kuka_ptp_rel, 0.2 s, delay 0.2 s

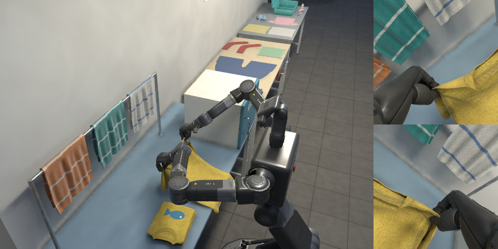R joints 113 45 -132 102 -130 40 -100, 573 -235 202, 14 1 -99, 99 3 14, 0, tips 15 40 124, 21 51 126, 4 48 126, -13 47 122, -28 49 109. L joints 86 24 -94 94 41 -71 79, 572 38 202, 14 0 -99, -99 4 -14, 0, tips 12 -45 123, 22 -50 126, 2 -54 127, -13 -47 122, -28 -49 109. Torso joints 338. Base. Camera -114 1191 1439, 35 -74 -58, -91 -41 -2

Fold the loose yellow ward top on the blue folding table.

R: PTP_REL {A1 0.03, A2 0.04, A3 0.00, A4 0.08, A5 -0.04, A6 0.04, A7 0.04}
L: PTP_REL {A1 0.01, A2 0.03, A3 0.00, A4 0.08, A5 -0.02, A6 -0.04, A7 0.04}
SET_base({forward 9.9, left 0.0, turn_left 0.02})
